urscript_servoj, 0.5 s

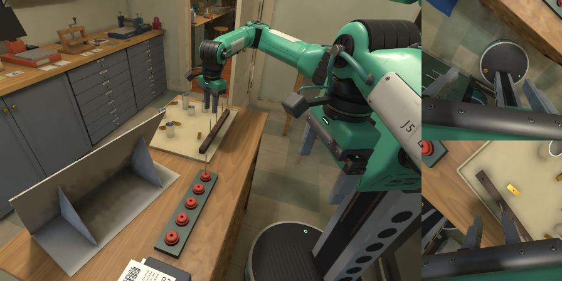R joints 101 62 -96 120 -83 91 19, 487 -290 185, 0 1 -100, 63 -78 -1, 32. L joints 111 54 -72 136 124 -104 88, 332 208 330, 0 0 -100, 0 -100 0, 110. Torso joints 648. Base. Camera 557 487 614, -8 -80 -60, -100 7 3
servoj([1.7688, 1.0848, -1.6731, 2.1001, -1.4504, 1.5813, 0.3356]) # right
rq_move(182) # right
servoj([1.9305, 0.9493, -1.2612, 2.3811, 2.1654, -1.8103, 1.5387]) # left
rq_move(0) # left
set_torso([0.648])
set_base([0.000, 0.000, 0.0000])

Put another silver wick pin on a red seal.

servoj([1.6971, 1.1567, -1.7056, 2.1113, -1.5363, 1.5250, 0.3341]) # right
servoj([1.9311, 0.9480, -1.2614, 2.3805, 2.1654, -1.8110, 1.5394]) # left
set_base([0.000, 0.000, -0.0003])
